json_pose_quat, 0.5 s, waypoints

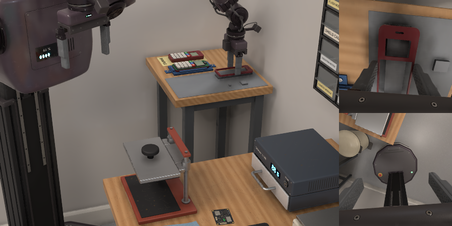R 306 -28 357, 0 0 -100, 0 -100 0, 110. L 148 756 28, 0 0 -100, 89 -46 0, 59. Base. Camera 1346 -782 880, -62 62 -47, 71 70 -1
{"right": {"position": [0.306, -0.028, 0.357], "rotation": [0.000, 1.000, -0.001, 0.000], "gripper": 0.110}, "left": {"position": [0.148, 0.756, 0.028], "rotation": [0.001, 0.855, 0.518, 0.000], "gripper": 0.059}, "base": [0.000, 0.000, 0.000]}

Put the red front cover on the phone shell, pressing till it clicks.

{"right": {"position": [0.306, -0.029, 0.357]}, "left": {"position": [0.053, 0.713, 0.046], "rotation": [0.001, 0.856, 0.517, -0.001], "gripper": 0.053}}
